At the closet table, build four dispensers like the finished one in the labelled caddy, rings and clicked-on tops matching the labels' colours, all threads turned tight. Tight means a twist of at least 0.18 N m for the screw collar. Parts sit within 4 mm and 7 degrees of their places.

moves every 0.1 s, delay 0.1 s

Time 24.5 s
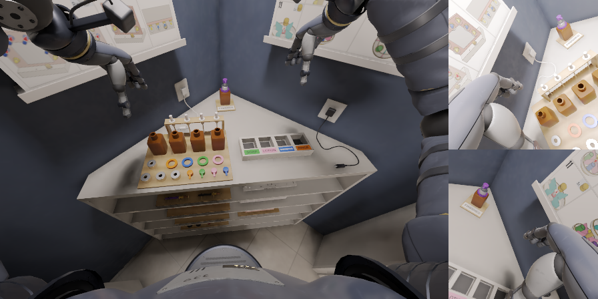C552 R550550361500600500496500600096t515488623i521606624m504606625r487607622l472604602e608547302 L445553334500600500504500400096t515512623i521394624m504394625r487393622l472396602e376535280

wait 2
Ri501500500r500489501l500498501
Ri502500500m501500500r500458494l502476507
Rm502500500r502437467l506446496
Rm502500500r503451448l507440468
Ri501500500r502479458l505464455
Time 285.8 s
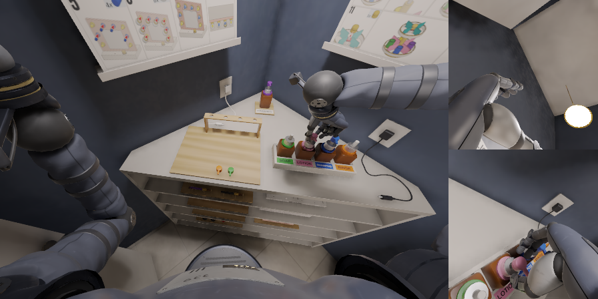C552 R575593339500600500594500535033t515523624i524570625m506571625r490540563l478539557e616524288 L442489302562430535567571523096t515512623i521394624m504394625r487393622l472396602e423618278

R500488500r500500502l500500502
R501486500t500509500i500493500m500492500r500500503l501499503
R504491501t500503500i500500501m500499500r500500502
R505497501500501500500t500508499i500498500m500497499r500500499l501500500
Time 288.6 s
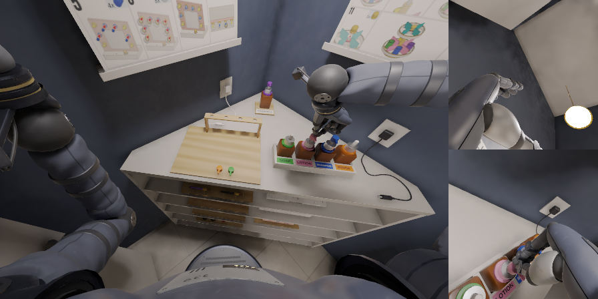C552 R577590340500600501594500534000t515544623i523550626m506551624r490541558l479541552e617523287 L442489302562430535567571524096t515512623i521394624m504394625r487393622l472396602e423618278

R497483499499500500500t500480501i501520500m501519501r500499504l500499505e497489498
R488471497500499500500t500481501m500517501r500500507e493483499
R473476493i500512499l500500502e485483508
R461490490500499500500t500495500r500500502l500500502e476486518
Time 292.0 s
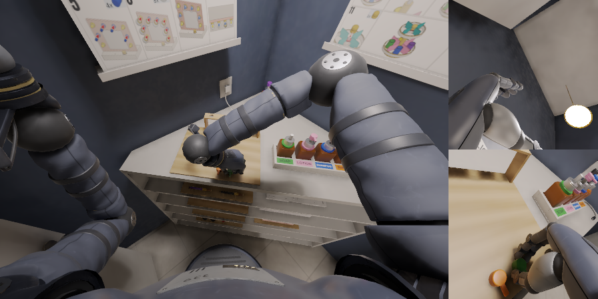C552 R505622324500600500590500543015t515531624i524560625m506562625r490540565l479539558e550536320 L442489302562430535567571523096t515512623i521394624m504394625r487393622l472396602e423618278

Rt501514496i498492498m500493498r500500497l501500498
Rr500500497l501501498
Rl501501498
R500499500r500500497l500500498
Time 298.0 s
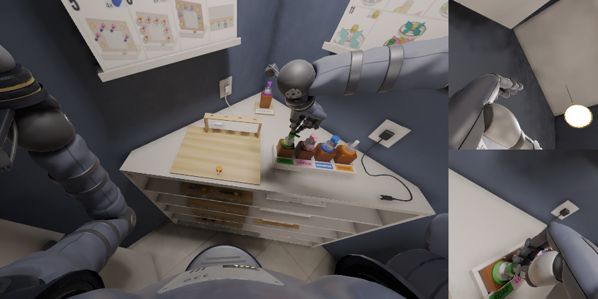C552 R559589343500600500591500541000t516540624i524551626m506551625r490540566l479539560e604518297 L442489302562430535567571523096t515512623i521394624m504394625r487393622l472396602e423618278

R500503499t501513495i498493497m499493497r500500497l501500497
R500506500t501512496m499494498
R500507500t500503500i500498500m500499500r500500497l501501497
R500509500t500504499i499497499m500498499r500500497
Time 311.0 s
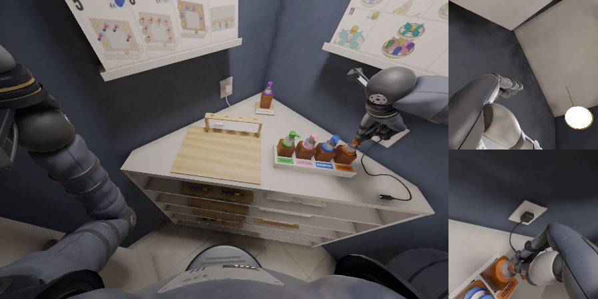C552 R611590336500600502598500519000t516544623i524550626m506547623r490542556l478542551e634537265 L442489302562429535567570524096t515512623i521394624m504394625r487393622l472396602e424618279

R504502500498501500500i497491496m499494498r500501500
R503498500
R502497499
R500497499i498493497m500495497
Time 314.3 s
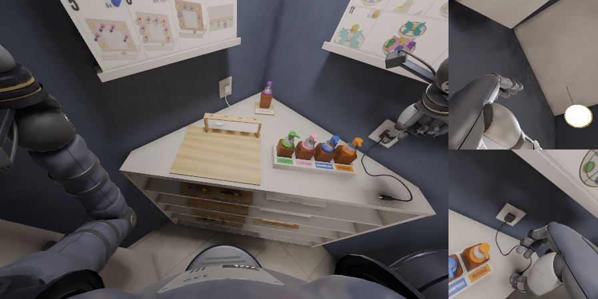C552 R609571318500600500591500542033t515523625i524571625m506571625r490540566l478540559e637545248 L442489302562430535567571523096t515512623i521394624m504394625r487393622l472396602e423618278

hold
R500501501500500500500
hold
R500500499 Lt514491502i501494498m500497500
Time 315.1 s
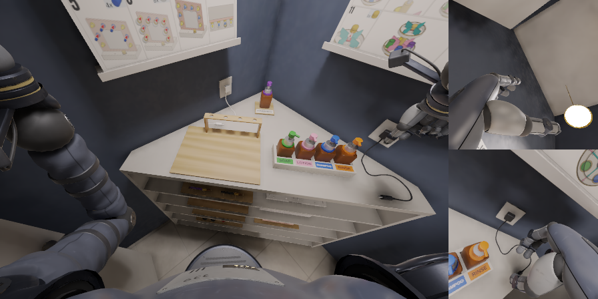C552 R609571317500600500591500542033t515523625i524571625m506571625r490540566l479540560e637545248 L442489302562430535567571523076t572464614i524372612m504374621r486381617l470395602e423618278

Lt479449469i502492492m500480485r497481485l492487488
Lt483477485i501496496m501492492r499491491
Lt493496500i498505505m500503502l498500499
Lt497511508i491534524m499534519r500518513l500506505
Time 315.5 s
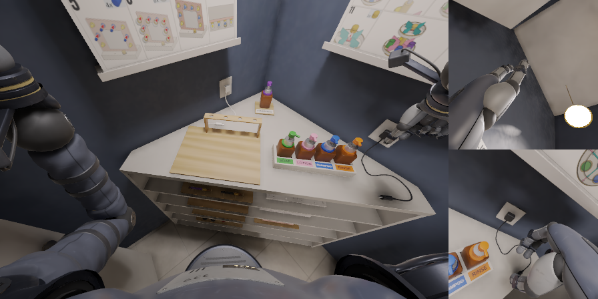C552 R609571317500600500591500542033t515523625i524571625m506571625r490540566l479540560e637545248 L442489302562430535567571523030t560399575i526359599m504349605r483357599l461379588e423618278

Lt490526513i490567528m500584511r503565520l504538517
Lt479538508i494578516m502596469r506595489l513571500
Lt467544495i500557501m503564450r506576453l515569468
Lt474532493i501528496r503535454l506539457
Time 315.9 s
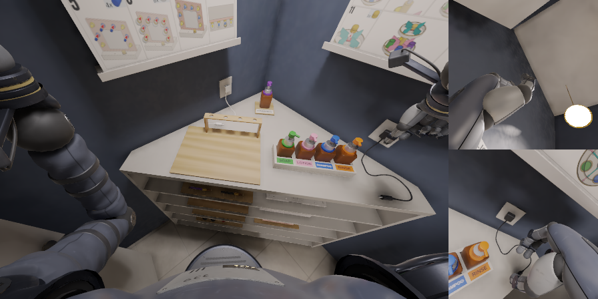C552 R609571317500600500591500542033t515523625i524571625m506571625r490540566l479540560e637545248 L442489302562430535567571523000t542430588i516434628m505449599r488444605l473440599e423618278

Lt485518496l505508473
Lt495506499i500505499r501501493l503500493
L500500500t498502498m500500499r500499495l501500496
R496498502500498500500 L504504503499500501500i500501500l501500497
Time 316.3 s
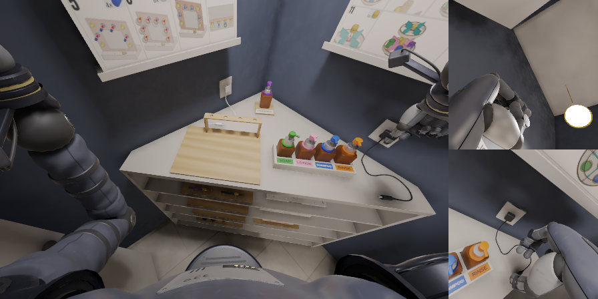C552 R609571317500600500591500542033t515523625i524571625m506571625r490540566l479540560e637545248 L442489302562430535567571523000t522455582i517452625m506457575r490461569l477461563e423618278

R490497505500495500500 L510509508499500503500
R480500509500490500500 L519516517498501506500
R470505514500486500500e496484514 L527523524497502509500
R464508517500484500500e494484520 L531527527496502510500
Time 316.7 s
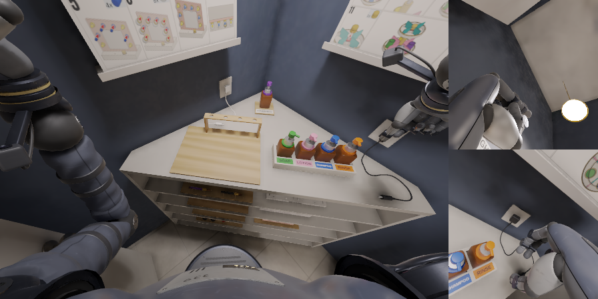C552 R603571320500600500586500551033t515523625i524571625m506571625r490540566l479540560e636539252 L448494308566435536562575521000t521456580i517452625m506456574r490459566l478461560e425621275

R462510518500483500500 L533528529495502511500
R462511518500482500500 L534528529495502511500
R462511518500482501500 L533528528496502511500
R463511518500482501500 L533528528496502511500e502501498
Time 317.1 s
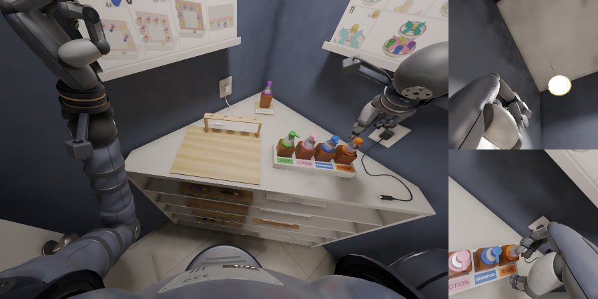C552 R587576328501600499570500571033t515523625i524571625m506571625r490540566l479540560e632531262 L463507320577448538551585514000t521456580i517452625m506456574r490459566l478461560e426622272

R463511518501482501500 L534528529496502511500
R463511518501482501500 L535529528496502512500
R463511518500483501500e487494526 L534530526495501512500
R464512517500483500500 L534531524495501512500
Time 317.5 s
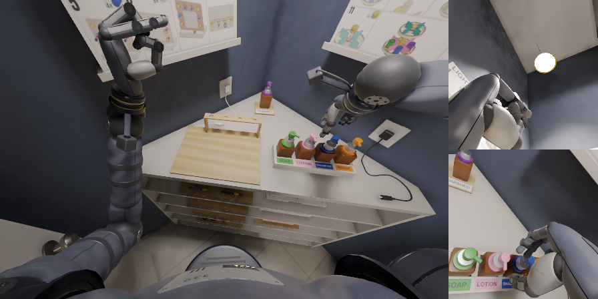C552 R571581336500600499549500587033t515523625i524571625m506571625r490540566l479540560e626526272 L478520332585464538536593508000t521456580i517452625m506456574r490459566l478461560e426622273

R466513516501484500500 L535531521495502513500
R475512512501488501500 L536532518495502514500
R485510508501493501500 L536534515494502514500
R494506504501497500500 L537535511494503515500
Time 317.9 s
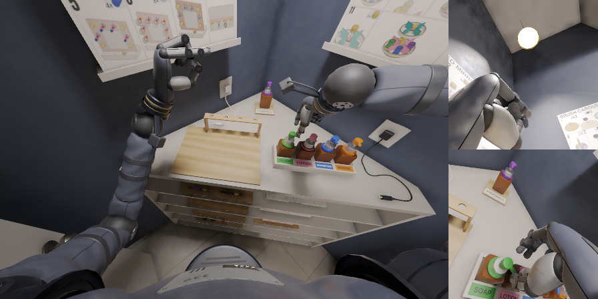C552 R558586341500600499531501595033t515523625i524571625m506571625r490540566l479540560e622525280 L494535340591483538518598500000t521456580i517452625m506456574r490459566l478461560e422619275

L537535507494503515500e484489510
R500500500 L536536504494502516500e483487511
L536536501494502516500e481482514
L536536498494503516500
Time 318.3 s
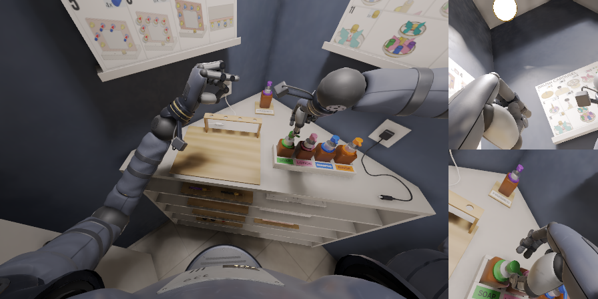C552 R557587342500600500529500596033t515523625i524571625m506571625r490540566l479540560e621525281 L510551343594507534496600491000t521456580i517452625m506456574r490459566l478461560e415613280

L535537496494503516500
L535538495494503517500
L536538494494503517500
L535538494493502516500
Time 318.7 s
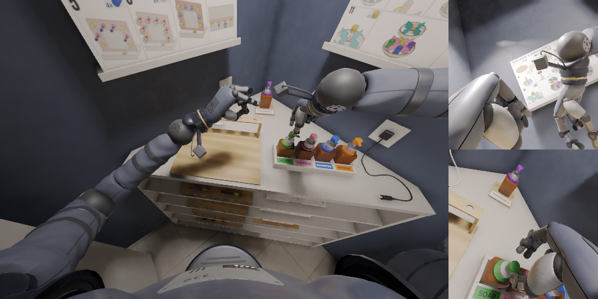C552 R557587342500600500529500596033t515523625i524571625m506571625r490540566l479540560e621525281 L525568341590532528472594483000t521456580i517452625m506456574r490459566l478461560e409600291

L534538494494502515500
L530536497495502513500
L526533499497502510500
L521530501498501506500
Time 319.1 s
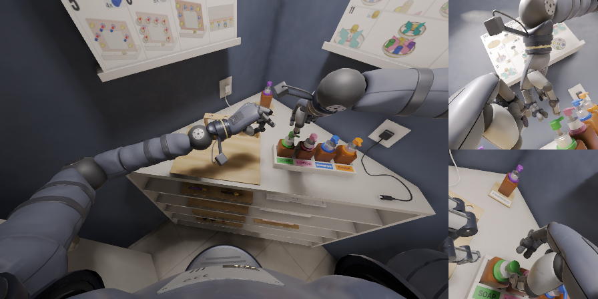C552 R557587342500600500529500596033t515523625i524571625m506571625r490540566l479540560e621525281 L538585339583551522453585477000t521456580i517452625m506456574r490459566l478461560e412586302

L518527503499500503500
L515523503499500502500
L511517503
L506510502500500500500
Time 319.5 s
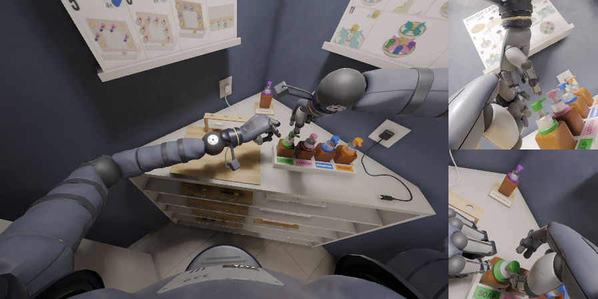C552 R557587342500600500529500596033t515523625i524571625m506571625r490540566l479540560e621525281 L546596340581556521449583476000t521456580i517452625m506456574r490459566l478461560e419592302

hold
hold
hold
hold
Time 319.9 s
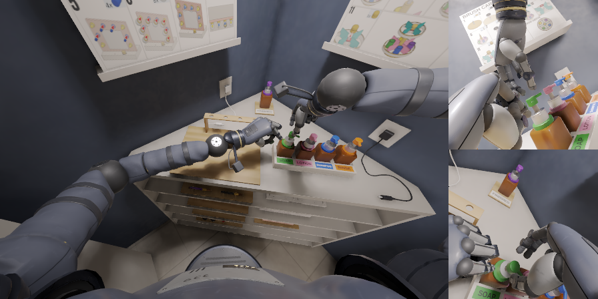C552 R557587342500600500529500596033t515523625i524571625m506571625r490540566l479540560e621525281 L547597341581555521449583476000t521456580i517452625m506456574r490459566l478461560e420594301

hold
R501504499 L503504500
R501509499 L506508500
R501512500 L508511500
R501512500t500504500i500496500m500496500 L507511501
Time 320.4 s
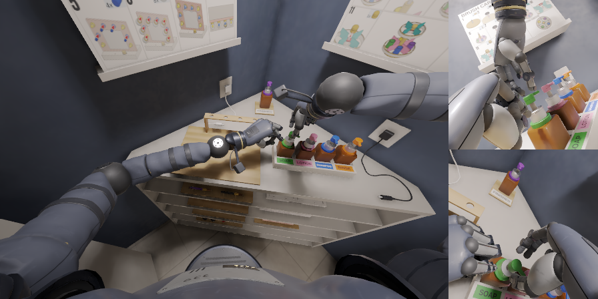C552 R558590342500600500529500596033t515523625i524571625m506571625r490540566l479540560e622527282 L549600341581555521449583476000t521456580i517452625m506456574r490459566l478461560e423597300

R500511500t501514497i499493499m500493498r500500499l500500499 L505510501
R500509500t500503500i500497500m500497500l500499500 L504509500
Rt501515496i499492498m500492498r500500498l500500499 L503506500
R500502499t499495501i500501500m500501501r499500500l500500501 L501504500
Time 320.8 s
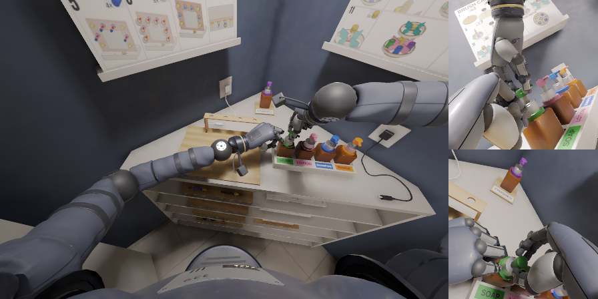C552 R558594342500600500529500596018t515532623i524564625m506565625r490540565l479539559e622528282 L551604341581555521450583476000t521456580i517452625m506456574r490459566l478461560e426601297

Rr500500501 L500503500
Rt500493501i500503501m500503501r500500501
Rt500497500
L501501501
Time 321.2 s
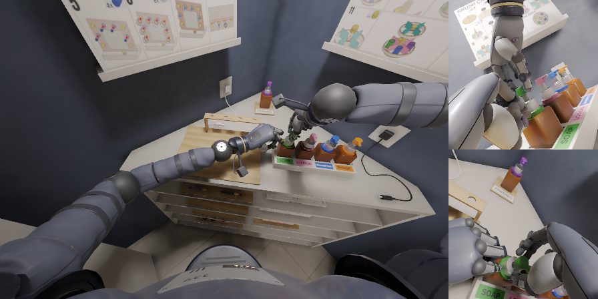C552 R558594342500600500529500596026t515526624i523567625m506567626r490540566l479539560e622528282 L551604341581555521450583476000t521456580i517452624m506456574r490459566l478461560e426602297

Rt500501500
hold
hold
R501500501 L501498500
R502500501 L501495500
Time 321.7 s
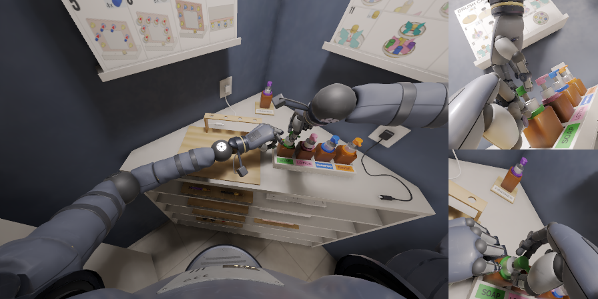C552 R558594342500600500529500596025t515527624i523567626m506567626r490540566l479539560e622528282 L551604341581555521449583476000t521456580i517453624m506456574r490459566l478461560e426602297

L502496500
L502499500
L502501500
L501503500
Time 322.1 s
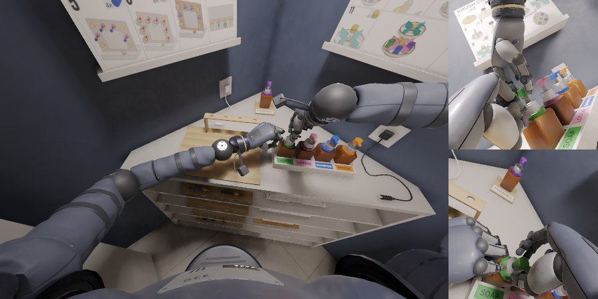C552 R558594342500600500529500596025t515527624i523567626m506567626r490540566l479539560e622529282 L551603341581555521450583476000t521456580i517453624m506456574r490459566l478461560e427601298

L501505500
R501500500 L501505500
L501506500
L502507501
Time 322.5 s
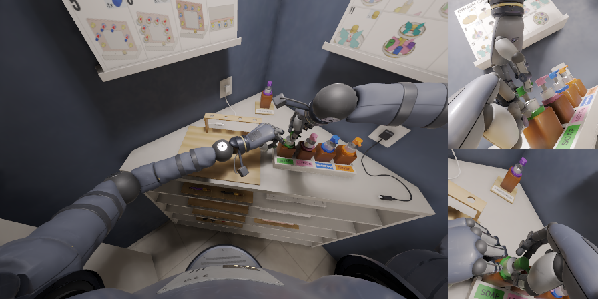C552 R559594342500600500529500596025t515527624i523567626m506567626r490540566l479539560e622529282 L551604342581555521450583476000t521456580i517452625m506456574r490459566l478461560e427602297

hold
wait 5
Li500501500
R502501502
hold
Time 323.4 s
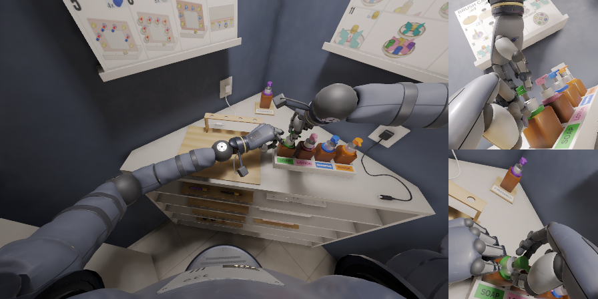C552 R559594342501600500529499596025t515527624i523567626m506567626r490540566l479539560e623529282 L551605342581555521450583476000t521456580i517451625m506456574r490459566l478461560e428603296

Li500502499
hold
Li501503499
Li500500501
L502502500
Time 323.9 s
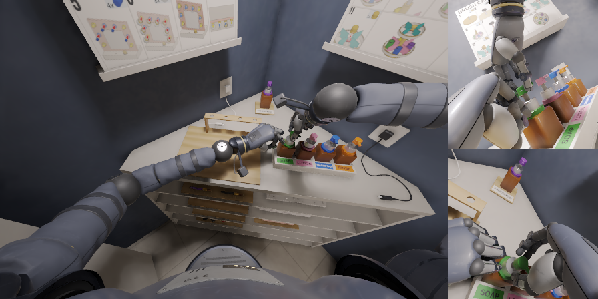C552 R559594343501600500529500596025t515527624i523567626m506567626r490540566l479539560e623529282 L551604342581555521450583476000t521456580i517451625m506456574r490459566l478461560e428603296

L501499500i500503499
L501496500
L499494500
R500500500 L499493500i500499500
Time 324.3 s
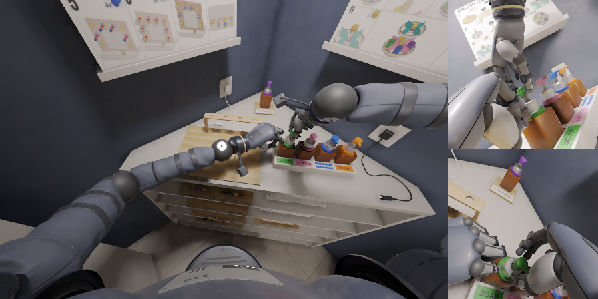C552 R559594342500600500529500596025t515527624i523567626m506567626r490540566l479539560e622529282 L551603341581555521449583476000t521456580i517454624m506456574r490459566l478461560e426600298

L500494500
L502497500
L503500501
L503502500
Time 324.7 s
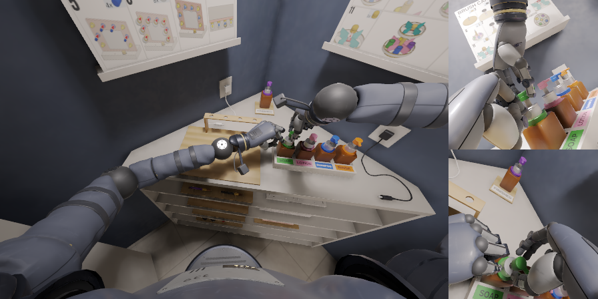C552 R559594343500600500529500596025t515527624i523567626m506567626r490540566l479539560e622529282 L551602341581555521449583476000t521456580i518455624m506456574r490459566l478461560e426599299

L501503500
L500505500
L500506500
L500506500i499497501
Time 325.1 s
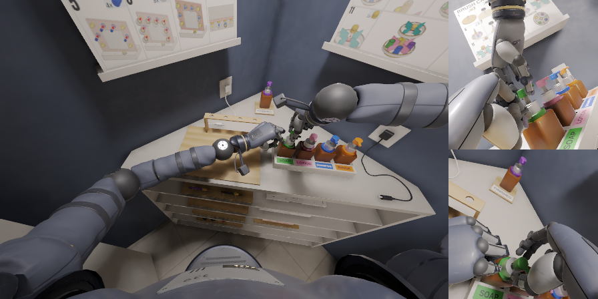C552 R559594343500600500529500596025t515527624i523567626m506567626r490540566l479539560e622529282 L552604342581555521450583476000t521456580i518455624m506456574r490459566l478461560e427601298

L500506500
R500500500 L500507500i499497501
L501508500i499496501
L502508500
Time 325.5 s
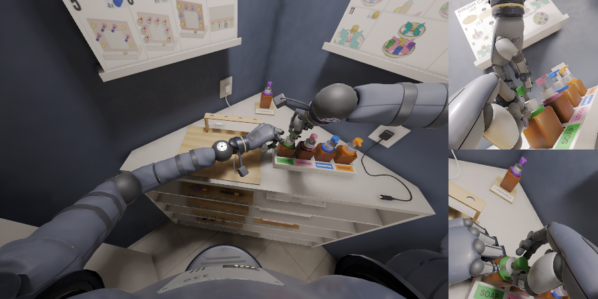C552 R559594343501600500529499596025t515527624i523567626m506567626r490540566l479539560e623529282 L551605342581555521450583476000t521456580i517452625m506456574r490459566l478461560e427603296

L503507501
Li500499500
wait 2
L504507501
L504509501
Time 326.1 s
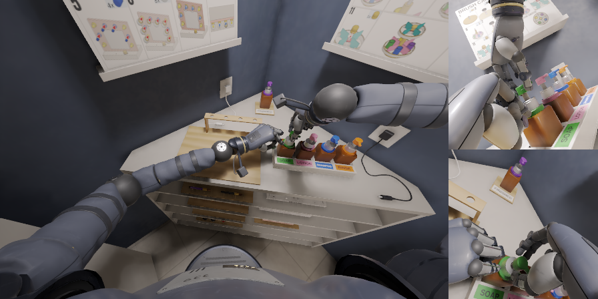C552 R559594343501600500529500596025t515527624i523567626m506567626r490540566l479539560e623529282 L551605342581555521450583476000t521456580i517451625m506456574r490459566l478461560e428604296

L504510501
Rt500504500i500496500m500496500 L504511501e506509494
Rt501513497i499493498m500493497r500500499l500500499 L505512501e506509493
Rt500502500i500497500m500497500r499500500 L505514501e505507495
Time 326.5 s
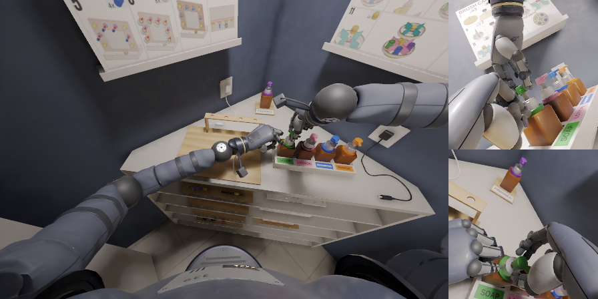C552 R559594343501600500529499596021t515529624i523565626m506565626r490540566l479539560e623529283 L551605342581554522451584476000t521456580i517450625m506456574r490459566l478461560e429606294

Rt501511497i499494498m499494498r500500499 Li500501499
Rt503524491i499487496m499488495r500500497l500500497
Rt504532485i498483493m499484492l501500497 Li500503499
Rt503526489i498486495m500487494r500500497
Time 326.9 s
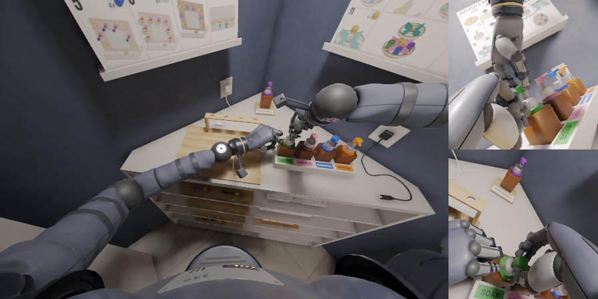C552 R559594343501600500529499596013t515534623i524562625m506562625r490540564l478539557e623529283 L551605342582554522451584477000t521456580i517449625m506456574r490459566l478461560e429607294

Rt502522491i498488496m500488495r500500497l501501498 Li500504498
Rt502518493i498490497m500490496l501501498
Rt501513496i498493498m500493498r500500497l500500498
Rt501508498i499495499m500495499l500500498
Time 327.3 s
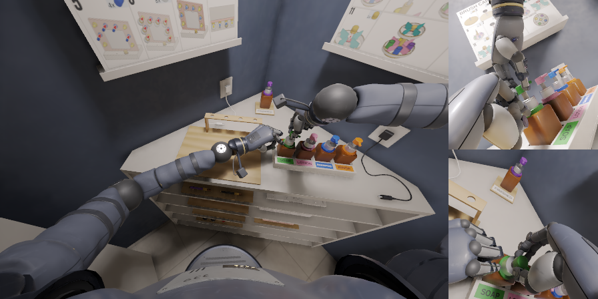C552 R559594343501600500529499596013t515534623i524562625m506562625r490540561l479540555e623529283 L551605342582554522451584477000t521456580i517449625m506456574r490459566l478461560e429607294

Rt501506499i499496499m500496499r500501497l500500498
Rt501504499i499497499m500497499l500501498
Rt500503499i499498499m500498499
R503502503t500502499r500501500l500500501
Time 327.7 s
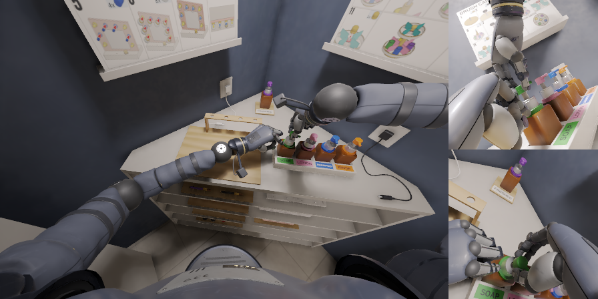C552 R559594343501600500529499596016t515532624i524562625m506562625r490541557l478541552e623529283 L551605342582553522451584477000t521456580i517449625m506456574r490459566l478461560e429607294

Rt500501500i500499500m500499500r500501502
Rt500503499m500499499r500500503l500499502
Rt501508498i500497499m500497499
Rr499501499l500501500
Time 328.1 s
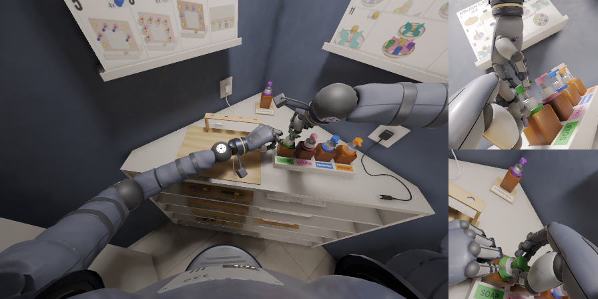C552 R559594343501600500529499596015t515531624i524562625m506562625r490541560l478540554e623529283 L551605342582553522451584477000t521456580i517449625m506456574r490459566l478461560e429607294

Rt501512497i499494498m500495498
Rt502520493i498491497m499491496 L505515502
Rt503525490i498488496m499489495r500500499l501500499 L505516502
Rr500500498l501500498 L505517502
Ri498488496m500489495r500501498 L505518502i501505498
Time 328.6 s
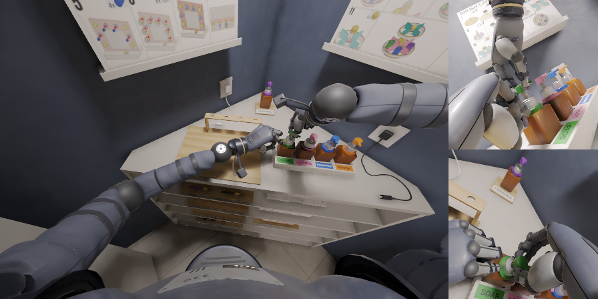C552 R559594343501600500529499596013t515533623i524561625m506561625r490542558l479541552e623529283 L551606342582553522451584477000t521456580i516448626m506456574r490459566l478461560e429608293

Rr500501498l500501499 L505518502
R503500503t502522491 L506518503i501507497
R503499503t502520493i498489497m500490496e501496498 Li501508497
R503498503t502518494i498490497m500491497e500495498 Li501509497
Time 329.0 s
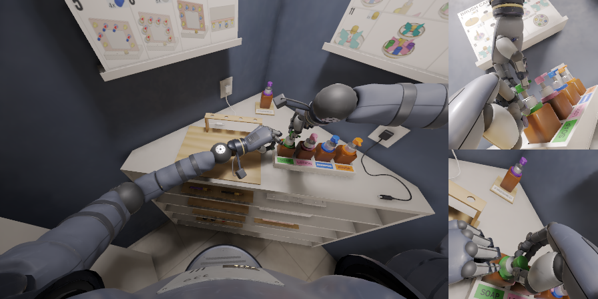C552 R559594343501600500529499596013t515533624i524561625m506561625r490543556l478542551e623529283 L551606342582553522452585477000t521456580i516446626m506456574r490459566l478461560e430609292

R503497503
R503497503t501515495i498492497m499493497l500500499 Li502510496
R503496503t501510497i498494498m499495497
Rt501507498i498495499m500496498 Li502511496
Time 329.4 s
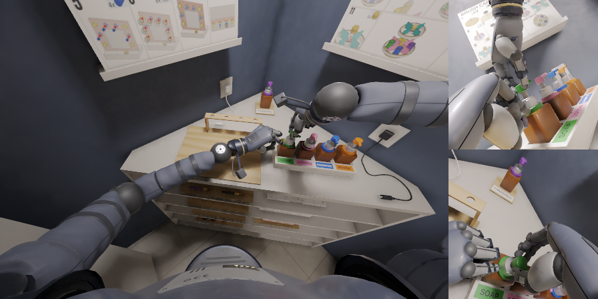C552 R559593343501600500529500596014t515532624i524562625m506562626r490543556l478542551e623528282 L551606342582553522452585477000t521456580i517446626m506456574r490459566l478461560e429609292

Rt501505499i499496499m500497499 Li501511496
Rm500498499l501500501 Li501512495
Rr500500501
Rt500504499i499497499m500499499l501499502 Li502512495
Ri499498499r500499502 Li502513495
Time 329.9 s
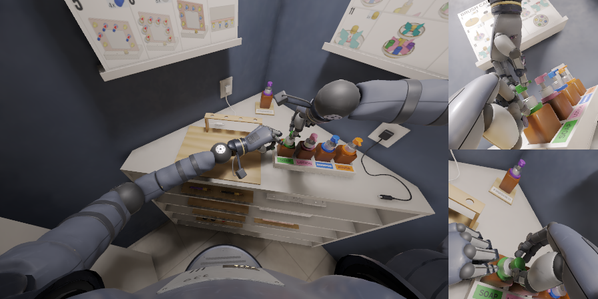C552 R559592343501600501529499596015t515532624i523562626m506562625r490543557l479541552e623528282 L551606342582553522452585477000t521456580i516447626m506456574r490459566l478461560e430609292

Rr500499502l500499502 Li502513495
Rt500507498i500496498m500498499 Li502513495
Rt500510497i499494498m500496499
Rt500505498i499497499m500498499r500500499l500500499 Li502514495
Rt500499500i500500501m500501500l500500499 Li502514494
Rt500498500i500502500m500502500
Rt500497500i500503500m500503500 Li503515494
hold
Rr500500502l501500501
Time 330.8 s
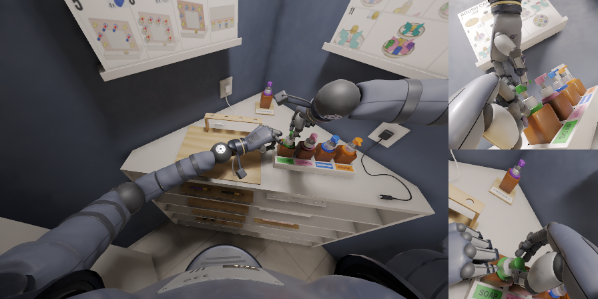C552 R559592343501600501529499596020t515530624i523565625m506564625r490542558l478541552e623528282 L550606342582553522452585477000t521456580i517446626m506456574r490459566l478461560e429609292

R503504503r500498503 L507518502i502518493
R503508502r500497504l501498503 Li502519492
R503509502t500504500i500494500m500495500r500499506l500498506 Li502520492
Li501521491
